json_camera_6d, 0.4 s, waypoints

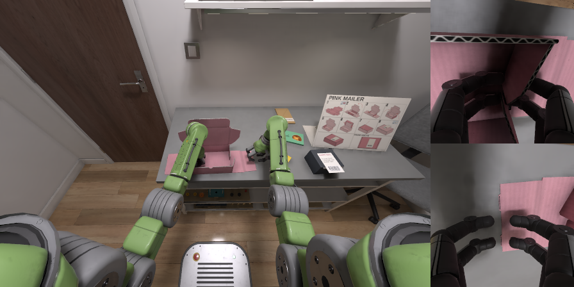R 221 84 797, -17 64 75, -98 -7 -16, 20, tips 19 -18 130, 18 18 131, -18 18 130, -18 -18 131. L -117 110 802, -15 63 76, -99 -6 -15, 1, tips 18 12 129, 18 -5 128, -18 -9 129, -18 9 130. Base. Head 0 50. Camera 684, 0 -65 -76
{"right": {"position": [0.221, 0.084, 0.797], "rotation": [0.046, 0.765, -0.642, -0.984, -0.075, -0.160], "gripper": 0.020, "thumb": [0.019, -0.018, 0.130], "index": [0.018, 0.018, 0.131], "middle": [-0.018, 0.018, 0.130], "ring": [-0.018, -0.018, 0.131]}, "left": {"position": [-0.117, 0.110, 0.802], "rotation": [0.052, 0.776, -0.628, -0.987, -0.056, -0.151], "gripper": 0.001, "thumb": [0.018, 0.012, 0.129], "index": [0.018, -0.005, 0.128], "middle": [-0.018, -0.009, 0.129], "ring": [-0.018, 0.009, 0.130]}, "base": [0.000, 0.000, 0.000], "head": [-0.001, 0.872]}

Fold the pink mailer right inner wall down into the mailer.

{"right": {"position": [0.212, 0.095, 0.817], "rotation": [0.046, 0.763, -0.644, -0.984, -0.075, -0.160], "gripper": 0.020, "thumb": [0.019, -0.017, 0.131], "index": [0.018, 0.018, 0.131], "middle": [-0.018, 0.017, 0.130], "ring": [-0.018, -0.017, 0.131]}, "left": {"position": [-0.117, 0.119, 0.812], "rotation": [0.051, 0.764, -0.643, -0.986, -0.064, -0.155], "gripper": 0.000, "thumb": [0.019, -0.006, 0.118], "index": [0.018, 0.017, 0.112], "middle": [-0.018, 0.014, 0.112], "ring": [-0.018, -0.016, 0.111]}, "base": [0.000, 0.000, -0.001], "head": [-0.005, 0.874]}
